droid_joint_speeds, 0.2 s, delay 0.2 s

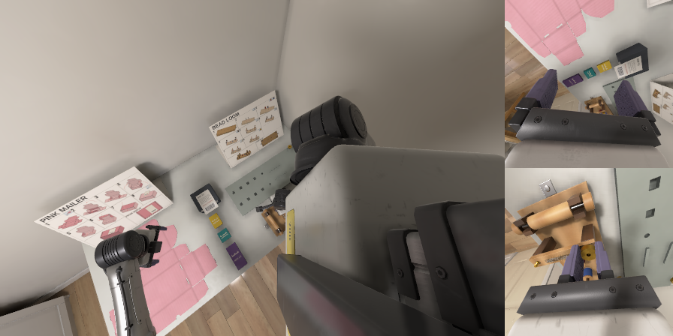R joints -52 -10 1 115 -6 -64 143, 46 -193 111, 0 0 -100, 52 -86 0, 22. L joints 51 13 -69 87 51 -96 64, 497 4 328, 0 0 -100, 0 -100 0, 94. Torso joints 733. Base. Head -86 69. Camera 164 -56 976, 2 -36 -93, -100 -7 0

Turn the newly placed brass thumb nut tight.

[0.01, 0.19, -0.14, 0.00, 0.00, -0.04, -0.25, 0.65, 0.00, 0.00, 0.00, 0.00, 0.00, 0.00, 0.00, 0.00, 0.000, 0.000, 0.000, 0.00, 0.00, 0.00]
